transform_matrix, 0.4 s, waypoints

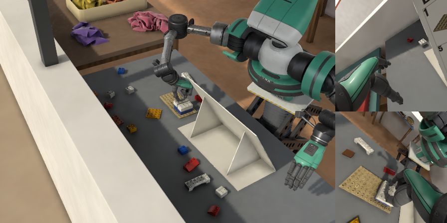R 368 -294 71, -1 0 -100, -97 24 1, 15, tips 15 26 124, 15 68 125, 7 44 74, -10 40 66, -21 39 59. L 472 364 148, 0 1 -100, -100 0 0, 96, tips 15 12 123, 21 -106 124, 4 -106 125, -13 -107 122, -28 -104 102. Base. Camera 1455 725 1189, -54 -56 -63, -72 70 0
right matrix: -0.245 -0.970 -0.008 0.368 -0.970 0.245 0.001 -0.294 0.001 0.008 -1.000 0.071; gripper: 0.015; thumb: 0.015 0.026 0.124; index: 0.015 0.068 0.125; middle: 0.007 0.044 0.074; ring: -0.010 0.040 0.066; little: -0.021 0.039 0.059
left matrix: 0.001 -1.000 0.002 0.472 -1.000 -0.001 0.006 0.364 -0.006 -0.002 -1.000 0.148; gripper: 0.096; thumb: 0.015 0.012 0.123; index: 0.021 -0.106 0.124; middle: 0.004 -0.106 0.125; ring: -0.013 -0.107 0.122; little: -0.028 -0.104 0.102
base: 0.000 0.000 0.000

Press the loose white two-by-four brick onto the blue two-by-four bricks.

right matrix: -0.245 -0.970 -0.008 0.368 -0.970 0.245 0.001 -0.295 0.001 0.008 -1.000 0.057; gripper: 0.021; thumb: 0.015 0.021 0.124; index: 0.015 0.071 0.125; middle: 0.006 0.043 0.074
